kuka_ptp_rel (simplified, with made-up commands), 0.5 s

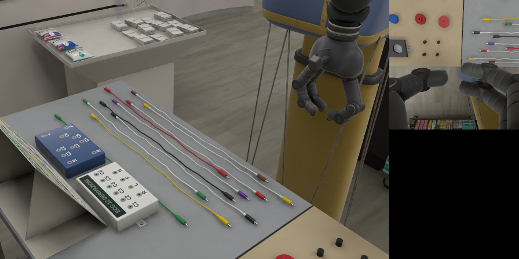R joints 124 -13 -121 103 -45 24 -53, 577 280 358, 0 0 -100, -18 -98 0, 17, tips 0 -21 158, 15 19 160, -15 19 160. Torso joints 927. Base. Camera 1382 607 836, -64 -55 -54, -67 75 3

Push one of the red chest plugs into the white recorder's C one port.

PTP_REL {A1 -6.54, A2 5.34, A3 -9.96, A4 5.61, A5 4.75, A6 -10.98, A7 -4.45}
GRIP(16.5)
SET_thumb({thumb_x 0.0, thumb_y -0.9, thumb_z 0.6})
SET_index({index_x 0.0, index_y 0.4, index_z 0.8})
SET_middle({middle_x 0.0, middle_y 0.4, middle_z 0.8})
